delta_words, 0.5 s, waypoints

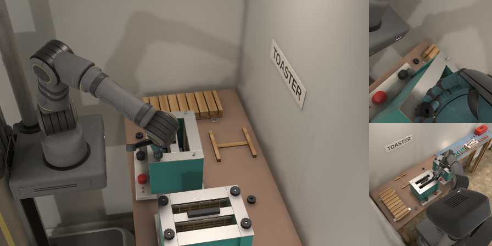R -70 835 839, 1 100 0, -11 0 99, 18, tips 13 25 104, 18 55 105, 4 56 105. Base. Camera 1009, 0 65 76, 100 0 0

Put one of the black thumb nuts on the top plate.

R left 1 down 4 cw 23 close 15t502517495i499489497m500495498 B500500500
